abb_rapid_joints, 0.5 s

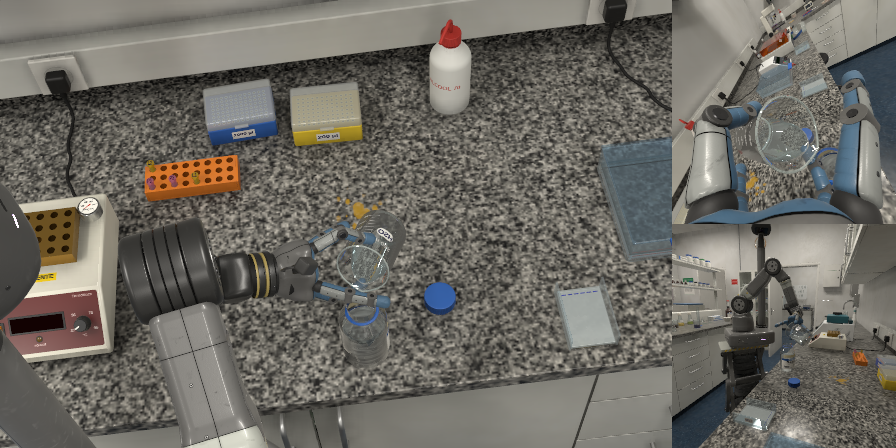R joints -56 36 122 -83 74 -38, 383 145 200, 79 -54 -29, -37 -5 -93, 64, tips 0 -39 123, 79 0 121, 0 38 123, -79 0 121. Torso joints 332. Camera -98 -324 1283, 39 41 -83, 64 -77 -8
MoveAbsJ [-55.7,36.1,121.7,-83.4,74.4,-37.6], vmax, fine, tool0;
g_MoveTo 63.5;
Set_thumb [0.0,-39.3,122.6];
Set_index [79.3,0.0,120.6];
Set_middle [0.0,37.6,122.6];
Set_ring [-79.3,0.0,120.6];
Set_torso [332.3];

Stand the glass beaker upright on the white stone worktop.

MoveAbsJ [-56.1,36.5,122.0,-83.9,75.4,-35.6], vmax, fine, tool0;
g_MoveTo 48.7;
Set_thumb [0.0,-9.2,111.0];
Set_index [79.9,0.0,120.3];
Set_middle [0.0,-4.6,101.7];
Set_ring [-79.9,0.0,120.2];
